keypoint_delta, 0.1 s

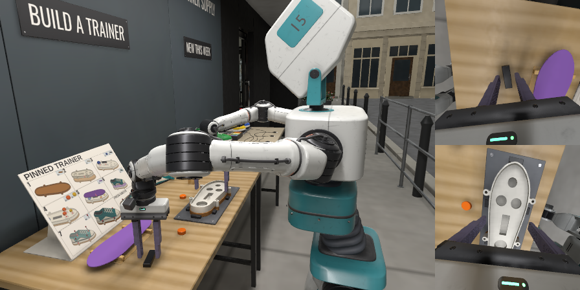R -40 455 1162, 0 100 0, 96 0 -28, 121. L -218 500 765, -1 100 0, -100 -1 5, 42. Base. Camera 526, -1 23 97, 100 3 0

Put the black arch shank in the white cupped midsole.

R529471511536500475465500523 L501506500540500499460500503
